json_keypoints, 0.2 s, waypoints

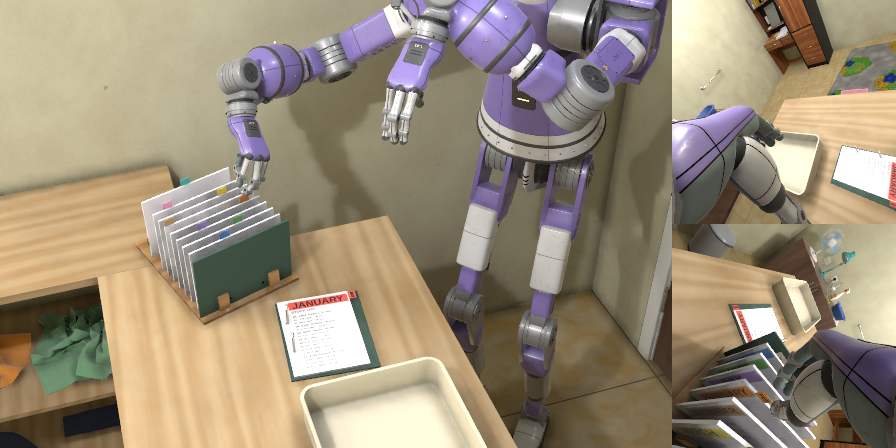R 459 -441 197, 39 -19 -90, 43 90 0, 13, tips 15 33 124, 24 61 126, 7 61 125, -10 40 66. L 480 -66 475, 0 0 -100, -100 0 0, 96, tips 15 12 123, 21 -106 124, 4 -106 125, -13 -107 122. Base. Camera 1766 554 1378, -67 -40 -62, -49 87 -4
{"right": {"points": [412.7, -418.8, 305.2, 452.3, -456.0, 197.0, 466.5, -426.5, 197.0], "thumb": [14.7, 32.9, 124.1], "index": [23.5, 60.8, 125.5], "middle": [6.5, 60.7, 125.0], "ring": [-9.8, 40.5, 65.9]}, "left": {"points": [480.2, -65.4, 595.3, 422.2, -65.9, 475.2, 538.2, -65.8, 475.3], "thumb": [15.1, 12.0, 123.1], "index": [21.1, -105.7, 124.2], "middle": [4.0, -106.3, 125.3], "ring": [-12.5, -106.9, 121.6]}, "base": [0.0, 0.0, 0.000]}

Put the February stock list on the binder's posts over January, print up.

{"right": {"points": [412.8, -418.9, 284.2, 452.4, -456.3, 176.0, 466.7, -426.7, 176.0], "thumb": [14.8, 33.0, 124.5], "index": [24.0, 60.7, 125.5], "middle": [6.6, 60.4, 125.3], "ring": [-9.9, 40.5, 65.9]}, "left": {"points": [480.4, -65.4, 595.3, 422.4, -66.0, 475.3, 538.4, -65.8, 475.3]}}
